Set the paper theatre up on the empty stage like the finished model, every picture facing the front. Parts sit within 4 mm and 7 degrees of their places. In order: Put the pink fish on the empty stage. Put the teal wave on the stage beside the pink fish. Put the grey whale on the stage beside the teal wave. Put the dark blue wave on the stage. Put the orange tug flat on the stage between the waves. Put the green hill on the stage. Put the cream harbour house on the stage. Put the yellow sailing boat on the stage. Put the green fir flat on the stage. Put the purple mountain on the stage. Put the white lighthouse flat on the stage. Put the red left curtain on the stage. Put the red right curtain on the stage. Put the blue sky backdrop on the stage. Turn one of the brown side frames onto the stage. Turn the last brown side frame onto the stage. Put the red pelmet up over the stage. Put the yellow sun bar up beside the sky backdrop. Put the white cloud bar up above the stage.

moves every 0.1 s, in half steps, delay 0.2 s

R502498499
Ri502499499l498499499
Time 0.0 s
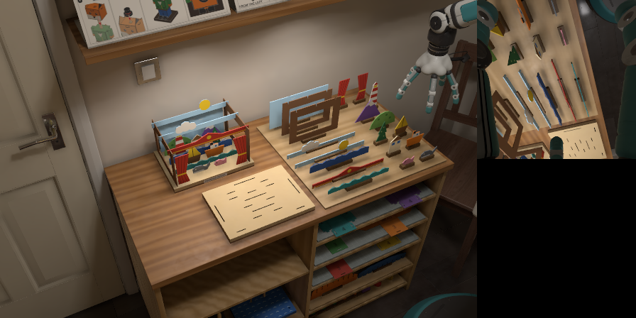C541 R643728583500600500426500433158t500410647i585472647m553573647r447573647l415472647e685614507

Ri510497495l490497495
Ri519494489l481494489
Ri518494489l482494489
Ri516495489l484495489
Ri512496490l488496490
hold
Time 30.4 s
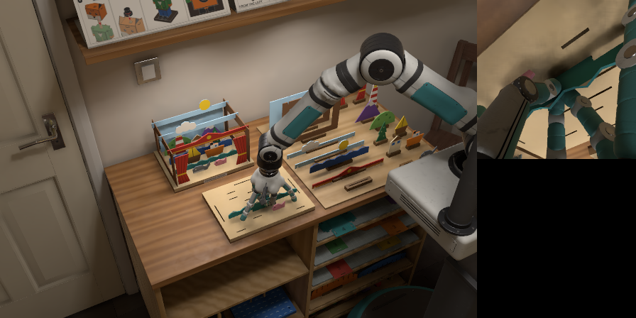C541 R512793529495599510458489590001t500494646i597468642m506508648r494508648l411471645e580653510

R502506499
R502504499
R502502499
hold
hold
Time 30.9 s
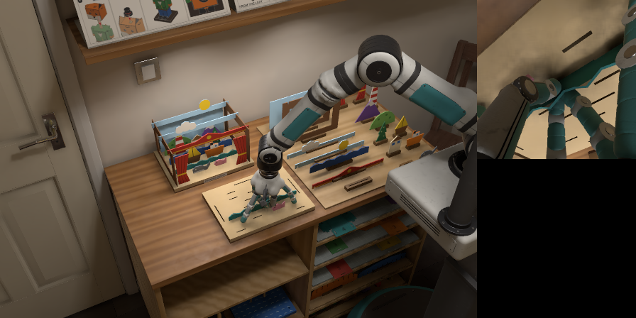C541 R512796529495599509457490590001t500494646i597468642m506508648r494508648l411471645e580655510

hold
Rt500505497i502500499m495494496r504495497
Rt500501500i501500500m500499500r500499500
Rt500499500m500501500r500501500
hold
Rt500499499m500500499r500501499
Rt500499499i499500501m501501499r500501499
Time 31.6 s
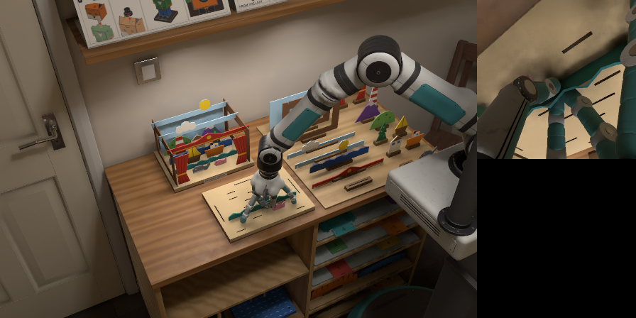C541 R512796529495599509457490590005t500492646i597468642m507510649r493510649l411471645e579655510

Rt500495499i500499500m503503499r498503499l498499499
Rt500494500i508497494m502503499r499502499l488496493
Rt500495501i511497491m501502499l487496492
Ri509498493m500500499l487496492
R502492499l488496491
R502480499i510497492l489496491
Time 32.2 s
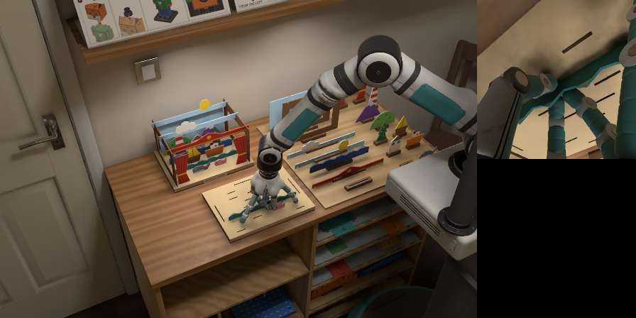C541 R512796529495599509457490590012t500487646i601467639m509512647r492512647l402468641e579655510

R502470499i510497491
R502464499i508497493r500499499
R504470499i506498494
R504484499i504499496l499500499
Rl499500499
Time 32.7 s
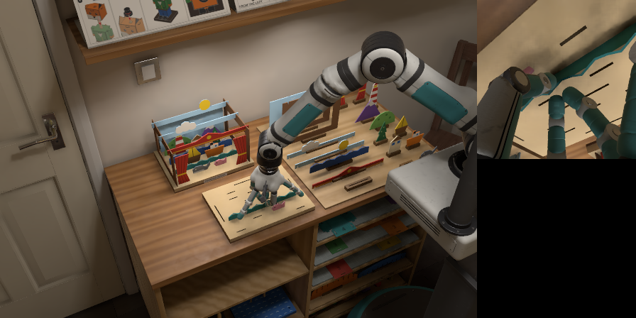C541 R512790529495599509457490590013t500486646i609465633m509511646r492512647l389464630e582652510

Ri503499497
R502498499
R506490500t500496500m502503500r498503500
R513472503
R532460510
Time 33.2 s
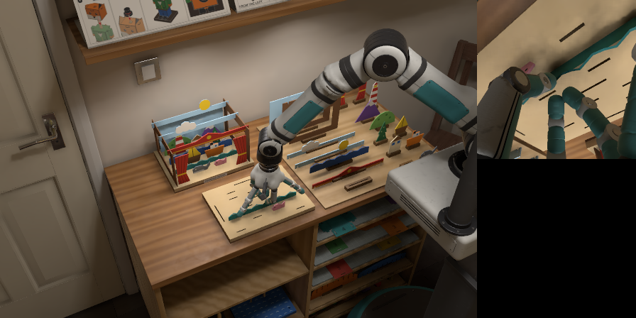C541 R512789529495599509457490590012t500486646i611464631m509512646r492511646l388464629e582651510

R560458523
R588468533
R609480540
R619492546
R624498548
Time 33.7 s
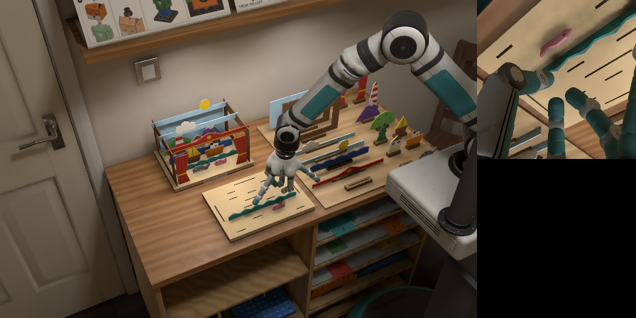C541 R524780534494599509457489590019t500482646i611464631m511514646r490514646l388464629e592640511

R624500548
R622500549
R622500551
R624498548499500498500r500501500
R624494548497500497500
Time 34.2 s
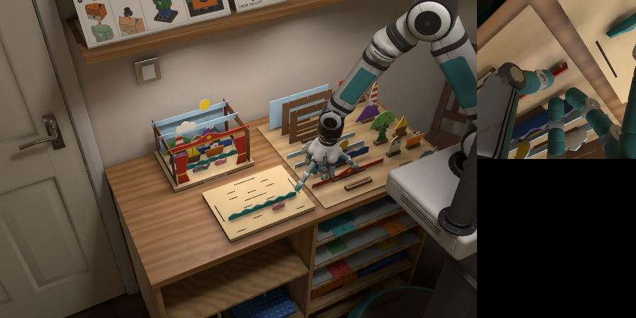C541 R561780549494599509457490590019t500482646i611464631m511514646r490514646l388464629e608630518

R624492548495500495500
R622492549494500493500
R622494549494500493500
R624500548495500495500
R624506548495500495500
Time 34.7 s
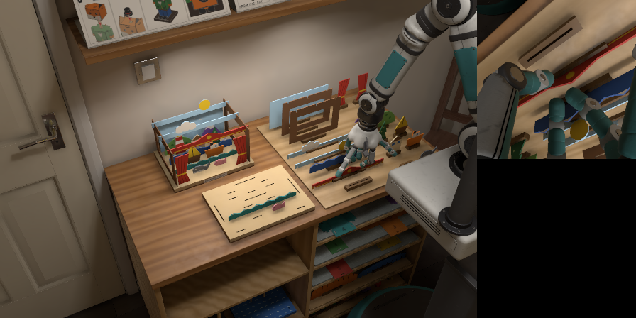C541 R595779562497600504457495590020t500482646i611464631m511514646r490515646l387464629e624625525

R622510549496500495500
R622514551
R622518551499500498500
R622520549
R613520547
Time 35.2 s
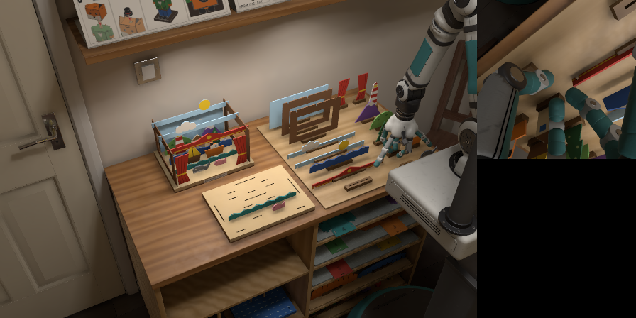C541 R629782575499600500456499590020t500482646i611464631m511514646r490515646l387464629e639625535

R599520541
R580518534
R559516525
R535512515
hold
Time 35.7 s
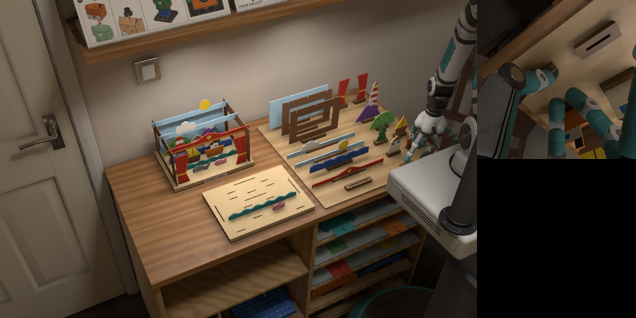C541 R656787586499600500456500590020t500482646i611464631m511514646r490515646l387464629e654630546

R502500501
hold
hold
hold
hold
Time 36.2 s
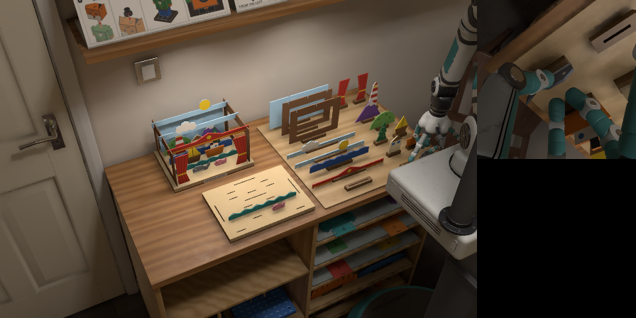C541 R659789587500600500456500590020t500482646i611464631m511514646r490515646l387464629e656632548

R499498498
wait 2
R501508496t500501500i501499498m499499500
R501518496t500505500m497496500r502497500
R501518498
R501514498t500505500m497496500
R501508498t500505500m497496500r502496500
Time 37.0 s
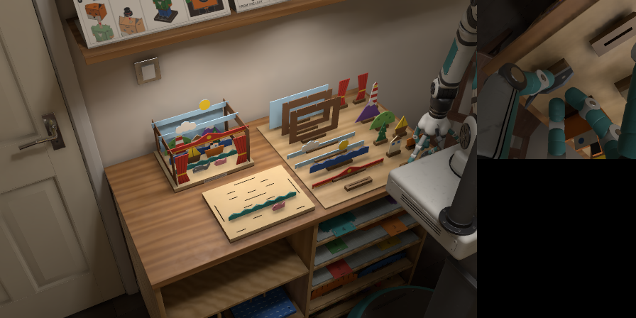C541 R659791587500600500456500590018t500483647i610464632m510514647r490514646l387464629e656633549

Rt500505500i504499496m497496500r502497500
Rt500505500m497496500r502497500
Rt500505500m496495501r503496500
Rt500501500m497497501r503496500
Rt500499500m499499499r504496500
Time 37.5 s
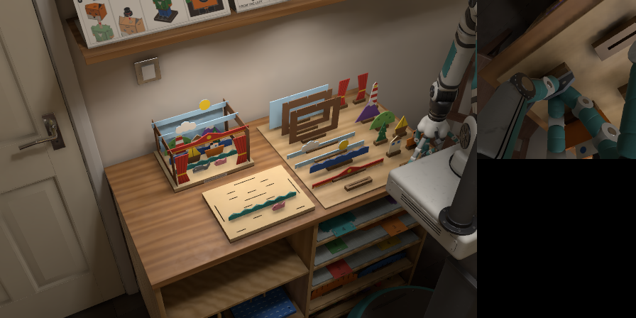C541 R659793587500600500456500590005t500491647i609464633m506508647r492510647l387464629e656635551

R501492498t500499499r505495501
R501480498t500507497i504499497m495494496r504497497l501500501
R499464498t500511495i501500499m492491495r505494494l504501504
R495452495t500513493i497501502m491489493r507493491l506502505
R475440486i494502505m491489493r507492493l506502505
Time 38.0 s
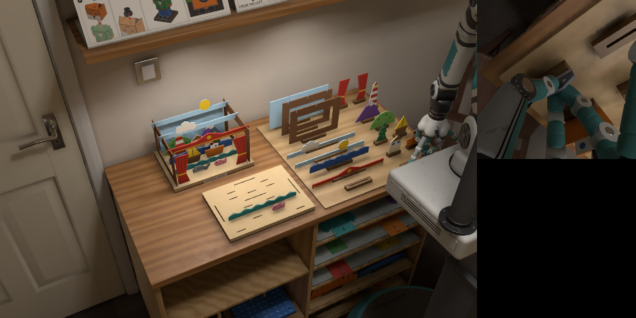C541 R659791587500600500456500590003t500491647i609464633m507507648r494507650l388464629e656633550

R452434476i494502505l506502505
R421444462t500510494i494502505r507492494l506502505
R399460450i494502504l506502505
R387478447i494502504l506502504
R385490447i495502504l506502504
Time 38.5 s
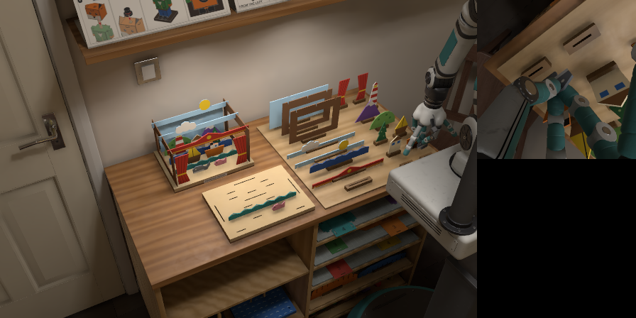C541 R648776582500600500456500590001t500493647i604466637m505507649r493508647l395466636e650623534

R383496448i494502504m492488492
R383498446i496501502l505502503
R383498446i499500500r507493494
R383498446i500500499m491488492
R383498446i498501501l503501501
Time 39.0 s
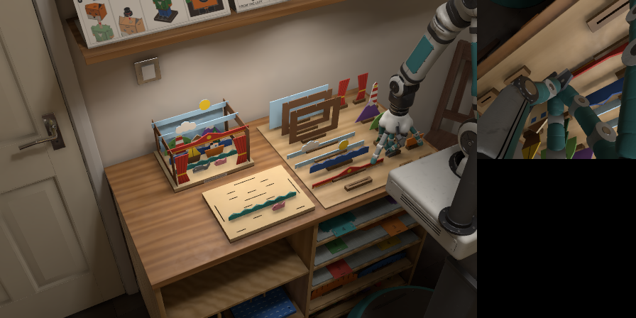C541 R616772568501600501456500590001t500493647i595469643m505507649r493508647l403469642e638620524

R383500446i496502502
R383500448501500502500i495502503r506493495l503501501
R383500448i496501502l504501502
R383500448501500504500
R383500448
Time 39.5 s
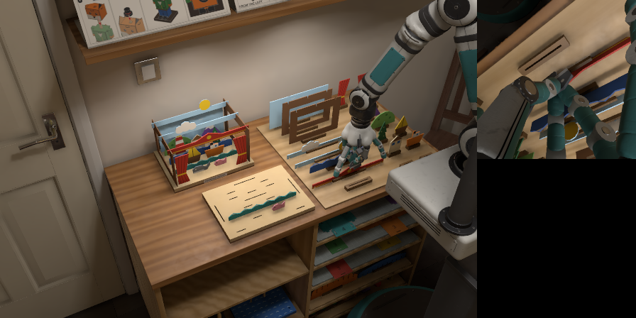C541 R583772553501600501456499590001t500493647i592470644m505507649r493508647l408470644e623622518

R383500446
R383502446t500509495i499500500m491487491
R383504448501500504500
R383506448
R383510448
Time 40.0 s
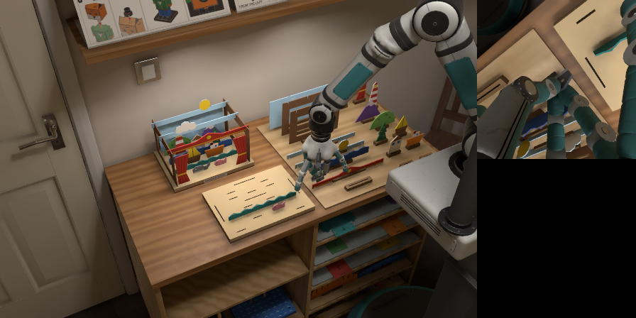C541 R550772538500600502456498590001t500493647i590471645m505507649r493508647l411471646e607629513

R385514447501500502500
R390524448
R395532453
R417544463
R442552473
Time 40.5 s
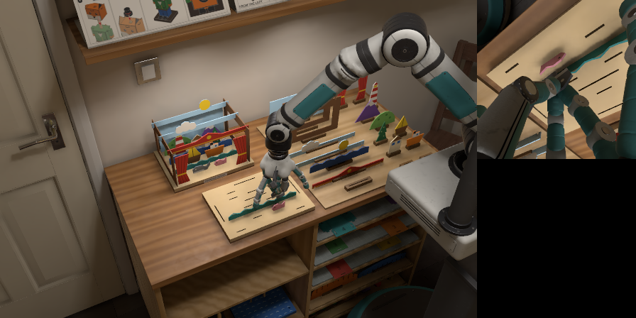C541 R517776524500600503457497590001t500493647i589471645m505506649r493508647l411471646e589642507

R471548485
R490536494
R500518500
Rm490487490r507492494
hold
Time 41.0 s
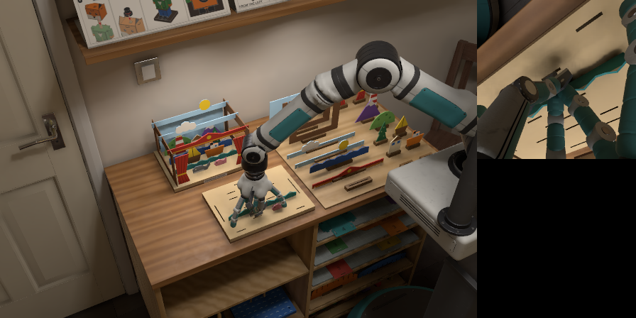C541 R503789518499600503457497590001t500493647i589471645m505506649r493508647l411471646e578656505

hold
R502498499
R502494499
R504494499500502508500
R504496501498506515500
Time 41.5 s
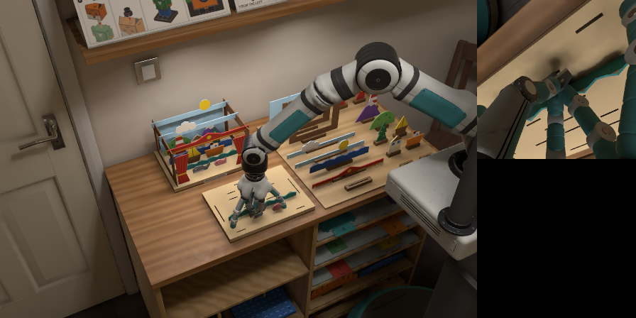C541 R503789518499600503457497590001t500493647i589471645m505506649r493507647l411471646e577657505

R507496502497508518500
R507494502497506518500
R504496499499502511500
R502500499
R502500499
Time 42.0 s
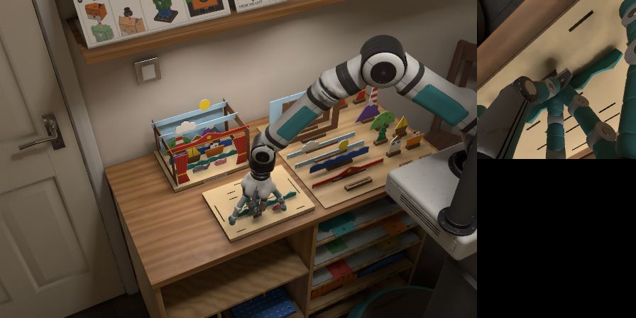C541 R503789518487599502461493592001t500493647i589471645m505506649r493507647l411471646e581652506

hold
R504498499
Rm491486490
hold
hold
hold
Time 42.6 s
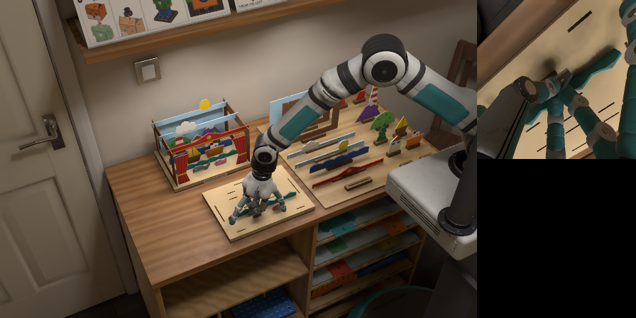C541 R503789518486599502462493592001t500493647i589471645m505506649r493507647l411471646e581652506

hold
R504496499
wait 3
R502500499
R504504501
R504508501
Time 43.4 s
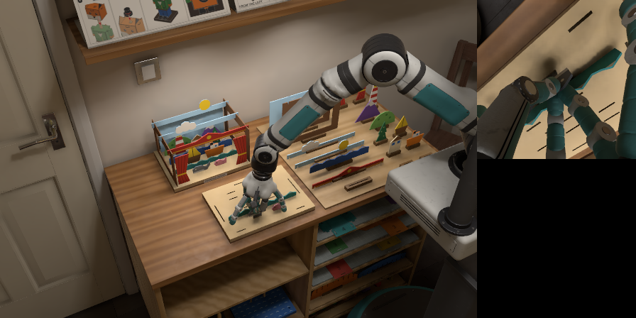C541 R503789518486599502462493592001t500493647i589471645m505506649r493507647l411471646e581652506

R502510499499502498500
R500510500499502496500
R502510499
R502508499t499509495
hold
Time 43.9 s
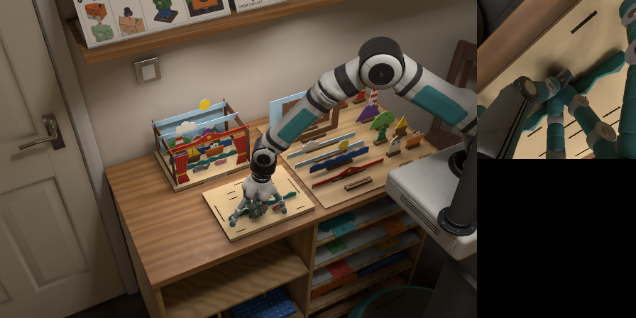C541 R503792518488599501462494592001t500493647i589471645m505506649r493507647l411471646e579654506

hold
Rt500507497m493489493r505494496
R502500499t500502499m497496498r502498499
Rt500500499m500501499r500501500
Rt500499500m500501499r500501500
Rm501501499r499501500
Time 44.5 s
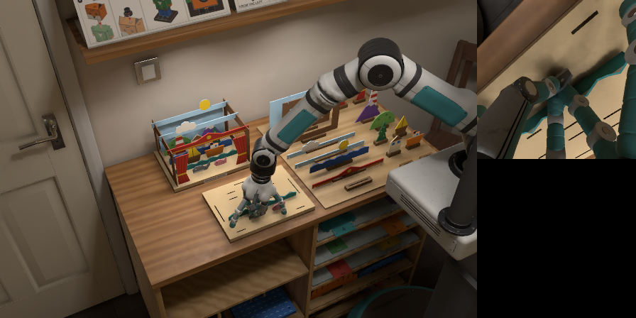C541 R503793518487599501462494592002t500492648i589471645m506506649r493508647l411471646e579655506

Rt500499500
Rt500497499m502502499r498502499
Rt500494499i508498496m503504499r498504499l492497496
Ri515495491m502504499r499503499l487496492
Rt500497500i516495491r500501500l483495489
R502496499i515495490m500501500r501500500l485495489
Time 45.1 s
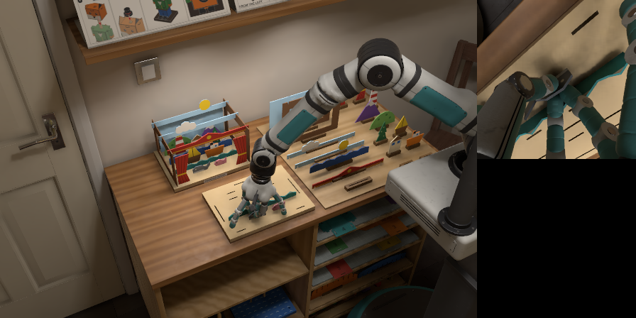C541 R503793518487599501462494592008t500488647i590471645m508509647r491510647l410471645e579655506

R502488499t500501500i511497492l488496491
R502480499r501500500
R504476499i504499496l495498496
R504476499i503499497
R502484499
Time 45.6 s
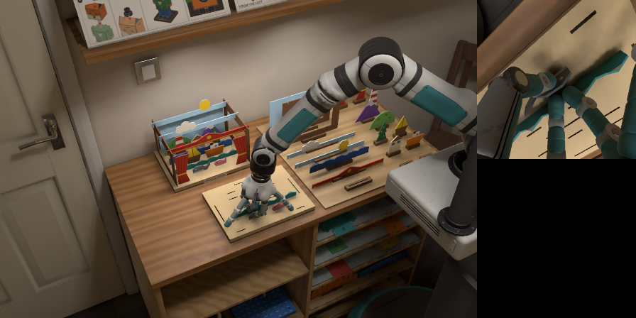C541 R503791518487599501462494592013t500486647i610464632m509511647r491511646l390464631e580654506

Ri504499496
R502496499
hold
R504494499t500498500m500501500r499501500
R507482502t500496500m502503500r498503500
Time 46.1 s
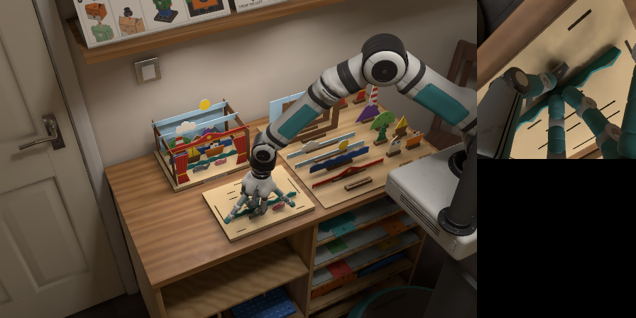C541 R503788518487599501462494592012t500486647i611464631m509511647r492511646l387463629e581652506

R515466510
R534460526499500498500
R551460542
R573468559499498498500
R586478569499498496500
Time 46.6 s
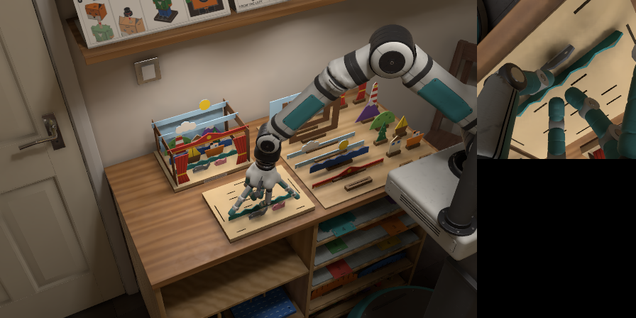C541 R508781522488599501462494592019t500482647i611464631m510514647r490514646l387463629e585647507

R593488573500498494500
R596492575500498494500
R596490575500498494500
R594486575500498494500
R593484573500498494500
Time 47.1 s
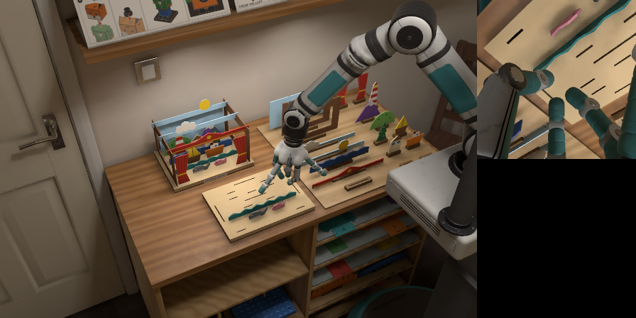C541 R532777542492600500460496592020t500482647i611464631m511514647r490514646l387463629e597637516

R594488575500498494500
R594496575500498494500
R594506575500498494500
R591520574503498495500
R584530570503498495500
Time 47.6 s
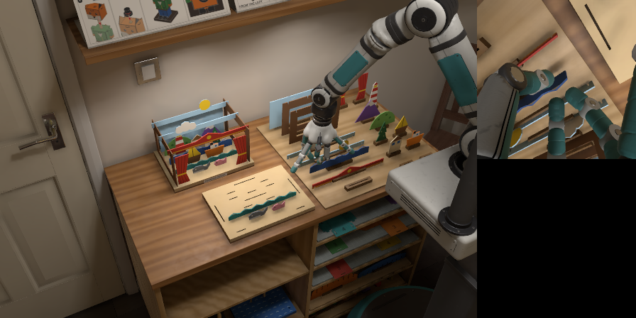C541 R558775563497600499458499591020t500482647i611464631m511514647r490514646l387463629e609631525

R573536559501498496500
R559536548
R542530532
R526522520
R515512510
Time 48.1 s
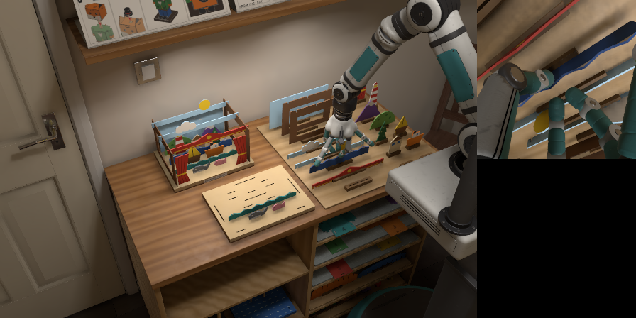C541 R578784579499600500457500590020t500482647i611464631m511514647r490514646l387463629e615635537

hold
hold
hold
R500512500t500504500i502499498m497497500r502497500
R501524502t500505500m496495500r503496500
R501524502t500505500
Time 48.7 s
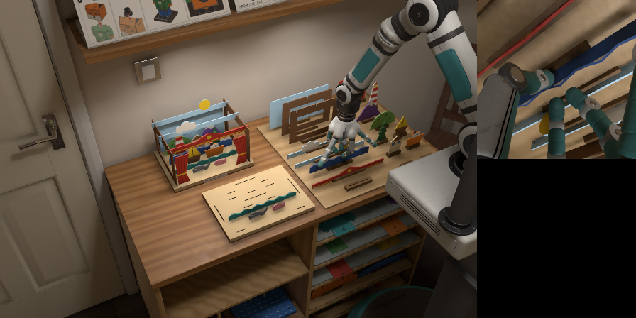C541 R581786581500600500457500590020t500482647i611464631m511514647r490514646l387463629e615637540

R502518499t500505500m496495499r503496500
R503510497500500500500t500505500m496495499r503496500
Rt500505500m496495500r503496500
Rt500505500m496494502r504495500
R502498499t500503500m497496501r505494502
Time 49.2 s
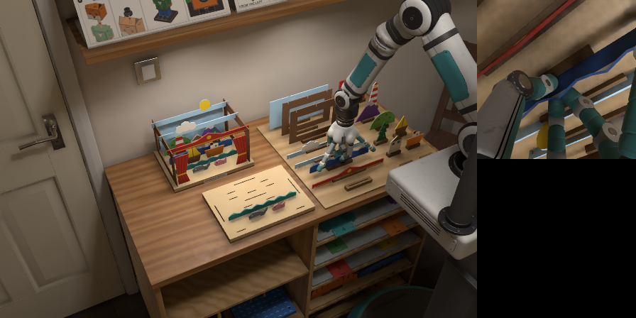C541 R580792582500600500457500590007t500489647i611464631m507509647r493510647l387463629e612640543

Rt500503498m496496496r505495500
Rt500506496i499500500m494493492r505495494l502501501
R504492499t500510494i496501503m492491491r507492490l505502504
R502480499t500511493i494502505m492490492r507492489l506502505
R501464498i494502505l506502505
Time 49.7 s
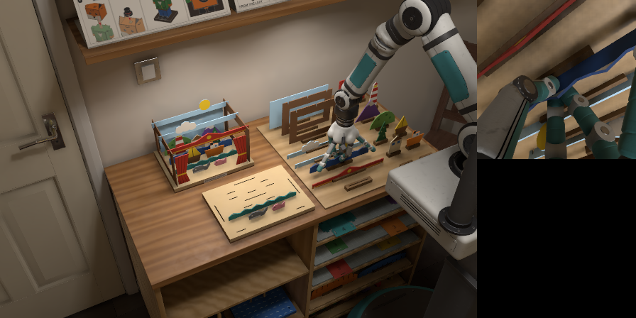C541 R580792582500600500457500590002t500491647i611464631m506507649r494507651l388463630e612640543

R496450495i496501503r507492493l506502505
R477438486t500509495l506502505
R451434472i498500501l506502504
R422444458l506502504
R400460447l506502504
